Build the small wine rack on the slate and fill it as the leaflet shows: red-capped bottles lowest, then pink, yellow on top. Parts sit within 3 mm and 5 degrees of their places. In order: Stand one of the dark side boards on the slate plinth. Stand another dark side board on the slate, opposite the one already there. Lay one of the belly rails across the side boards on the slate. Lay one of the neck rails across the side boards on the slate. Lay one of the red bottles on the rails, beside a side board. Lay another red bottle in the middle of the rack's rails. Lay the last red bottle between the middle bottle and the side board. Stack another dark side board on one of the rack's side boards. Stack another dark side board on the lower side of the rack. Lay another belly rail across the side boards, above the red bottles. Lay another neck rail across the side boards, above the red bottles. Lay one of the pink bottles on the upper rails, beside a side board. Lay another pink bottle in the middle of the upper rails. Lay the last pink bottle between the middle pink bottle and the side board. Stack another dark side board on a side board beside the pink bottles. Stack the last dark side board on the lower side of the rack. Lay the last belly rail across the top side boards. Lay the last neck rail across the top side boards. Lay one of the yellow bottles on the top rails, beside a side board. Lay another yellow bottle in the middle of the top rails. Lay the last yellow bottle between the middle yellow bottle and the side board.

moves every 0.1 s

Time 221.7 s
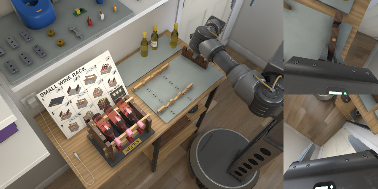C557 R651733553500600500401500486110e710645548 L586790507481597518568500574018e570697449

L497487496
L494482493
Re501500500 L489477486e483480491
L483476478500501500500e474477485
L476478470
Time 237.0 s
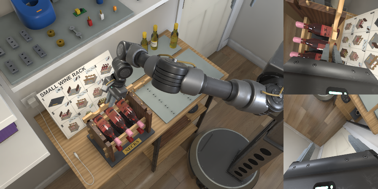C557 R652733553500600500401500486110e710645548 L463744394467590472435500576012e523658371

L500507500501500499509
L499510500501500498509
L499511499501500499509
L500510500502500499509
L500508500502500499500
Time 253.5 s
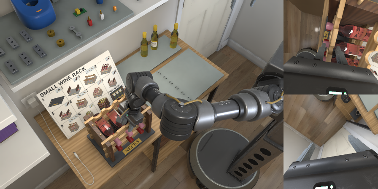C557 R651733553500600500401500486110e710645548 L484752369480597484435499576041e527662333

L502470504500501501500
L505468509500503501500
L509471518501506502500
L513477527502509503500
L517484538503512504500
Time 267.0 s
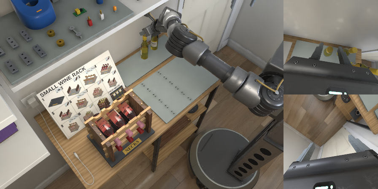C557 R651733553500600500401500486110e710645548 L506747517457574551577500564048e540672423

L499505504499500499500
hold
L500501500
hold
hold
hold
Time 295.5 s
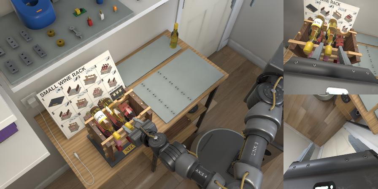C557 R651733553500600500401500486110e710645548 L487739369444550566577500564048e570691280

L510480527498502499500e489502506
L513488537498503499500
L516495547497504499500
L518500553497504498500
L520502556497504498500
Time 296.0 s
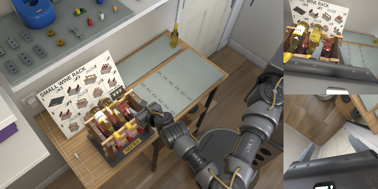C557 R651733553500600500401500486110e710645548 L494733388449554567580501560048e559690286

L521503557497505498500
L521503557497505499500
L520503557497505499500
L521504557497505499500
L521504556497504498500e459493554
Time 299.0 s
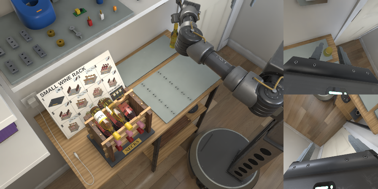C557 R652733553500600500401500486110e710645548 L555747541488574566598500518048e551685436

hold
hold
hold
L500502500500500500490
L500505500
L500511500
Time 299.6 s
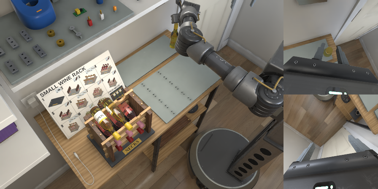C557 R652733553500600500401500486110e710645548 L556748542488574566598500518038e551686436

L499515499
L499518499
L499517500
L500513500
L501507500
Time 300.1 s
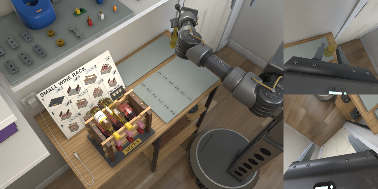C557 R651733553500600500401500486110e710645548 L555756542488574566598500518038e551691436

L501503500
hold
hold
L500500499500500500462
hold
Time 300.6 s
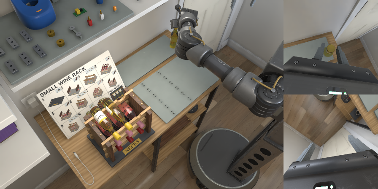C557 R651733553500600500401500486110e710645548 L555757541488574566598500518032e551691436

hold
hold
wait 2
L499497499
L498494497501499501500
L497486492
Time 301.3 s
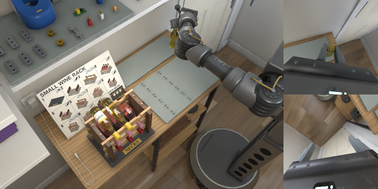C557 R651734553500600499401500486110e710645548 L555756541487574566598501518024e551691436

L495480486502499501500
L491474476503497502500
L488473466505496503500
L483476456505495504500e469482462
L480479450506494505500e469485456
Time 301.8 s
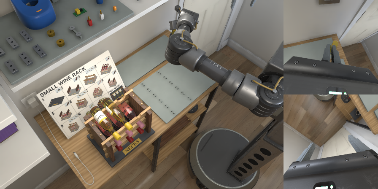C557 R652733553500600500401500486110e710645548 L549744525479568570597504525000e539684423

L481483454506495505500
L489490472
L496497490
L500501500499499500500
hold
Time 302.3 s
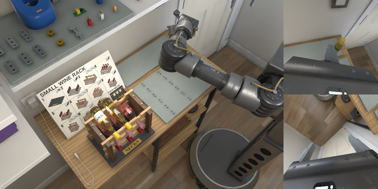C557 R651733553500600500401500486110e710645548 L545740516474564572596506529000e531681412

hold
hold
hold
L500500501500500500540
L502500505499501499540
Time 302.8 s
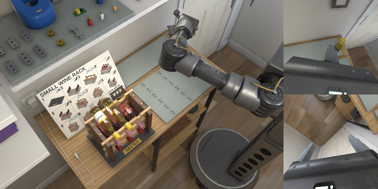C557 R651733553500600500401500486110e710645548 L544740516474565572596506529000e532681413

L504501511498502499540
L506502516498502498540
L509504523497503497532
L511505529496504496500
L512507533495505496500
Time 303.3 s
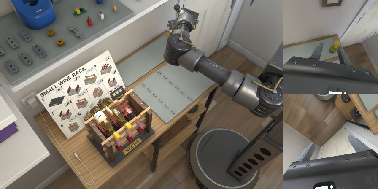C557 R651733553500600500401500486110e710645548 L549742527481570569597503523048e537682421

L511510531495505496500
L509511525496504497500
L506511517498503498500
L503508510
L501504504499501499500
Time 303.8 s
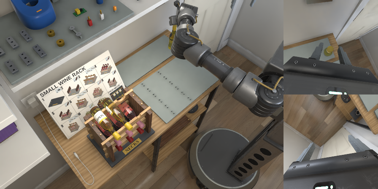C557 R652733553500600500401500486110e710645548 L552747537488574566598500518048e546685431

L500501501
L501500500500500500500
L501500500
hold
hold
L500502501500500500490
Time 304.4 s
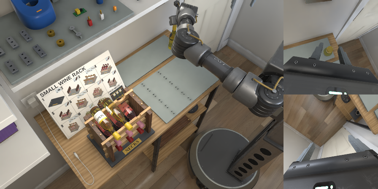C557 R651733553500600500401500486110e710645548 L553747537488574566598500517048e547685432

L501505502
L502510503
L501514502500499501500
L500517501
L500517501
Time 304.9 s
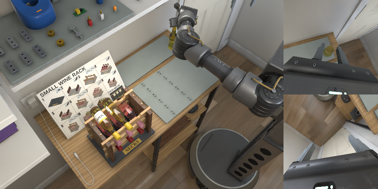C557 R652733553500600500401500486110e710645548 L553753538487574566598501518038e548688433

L500513500
L500509500
hold
hold
hold
L500500499500500500462
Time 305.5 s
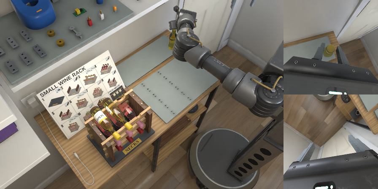C557 R651733553500600500401500486110e710645548 L553757539487574566598501518038e548691434

hold
hold
hold
hold
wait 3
L500497499
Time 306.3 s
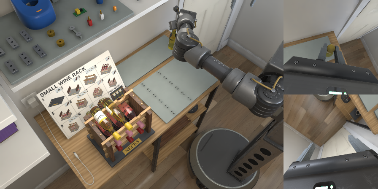C557 R651733553500600500401500486110e710645548 L553757539487574566598500518024e548691434

L499494497
L497487493501499501500
L495480487502499502500
L492474476504497502500
L488473466505496503500
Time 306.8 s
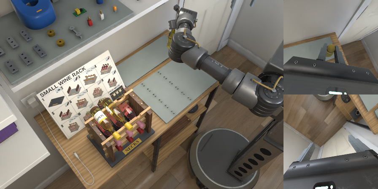C557 R652734553500600499401500486110e710645548 L550749532483572568598502521024e543687428

L484474457506495504500
L482477451506495505500e471485456
L481478448507494505500
L480479446507494505500
L480479447507493504500
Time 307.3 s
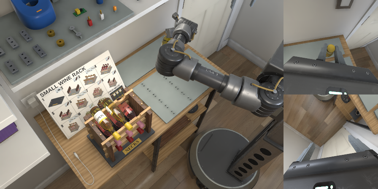C557 R651733553500600499401500486110e710645548 L540738507471562573595507531024e528681406

L480479447507493504500
L480480447508494505500
L480481447508494505500e487495446
L479481446508494504500e489497443
L479480446508493504500e494500440
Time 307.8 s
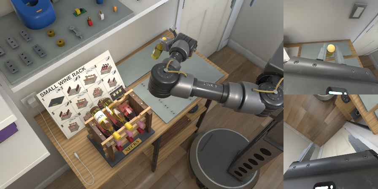C557 R651733553500600499401500486110e710645548 L529728481459549577590509543024e520678380

L479481446509493505500e496506437
L479481446509494505500
L479482445509494504500
L479482445509494504500
L479482445509494504500
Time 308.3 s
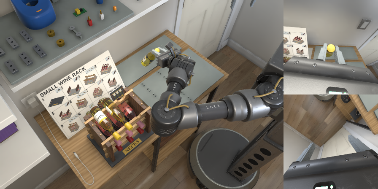C557 R651733553500600499401500486110e710645548 L518720454448534578584507553024e520685345

L478482446509494504500
L479482447510494504500
L479482447510494504500
L480483449509495504500
L480484453508495504500
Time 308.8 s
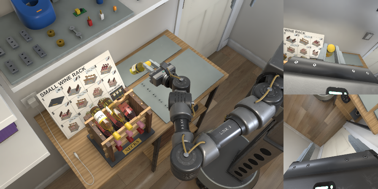C557 R651733553500600500401500486110e710645548 L506712427439519577578502562024e535693310

L480484457507496503500
L480484461505497502500
L477483462
L476485461
L475490461501499501500
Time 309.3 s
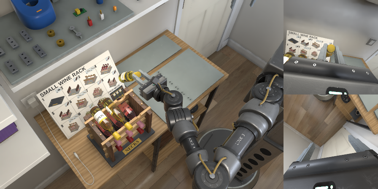C557 R651733553500600500401500486110e710645548 L494705407436515576577500564024e551688293

L477498463e522497482
L480510470501499502500e515500488
L485519477e508502493
L490524486
L494522492
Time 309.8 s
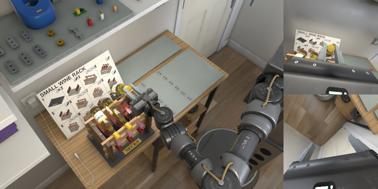C557 R651733553500600500401500486110e710645548 L485712395436513575576500565024e557688287

L498517496
L500509498
L501503500
hold
hold
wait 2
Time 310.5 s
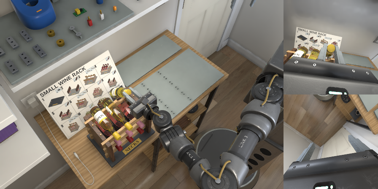C557 R651733553500600500401500486110e710645548 L485716395435514575576500565024e557688288

L501498500
L501497500
hold
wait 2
L502499499
L503500498
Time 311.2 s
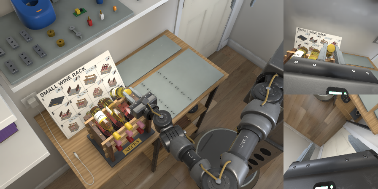C557 R651733553500600500401500486110e710645548 L485716394435514575576500565024e557688288

L506503495500501500500
L509506491499501499500
L512511486497500497500
L515516484496500496500
L519527480492500492500
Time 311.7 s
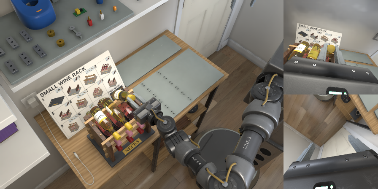C557 R651733553500600500401500486110e710645548 L490721389437518575577500564024e561686285

L520532478489500490500
L518535479488500490500
L516537482488500490500e510497495
L512535486489500490500
L509532490491500491500
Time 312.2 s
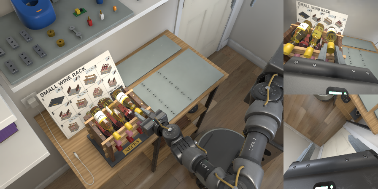C557 R651733553500600500401500486110e710645548 L498738380441540570576500565024e567684281

L507527493492500493500
L504520495494500495500
L503512497496500496500
L502508498497500497500
L501504499
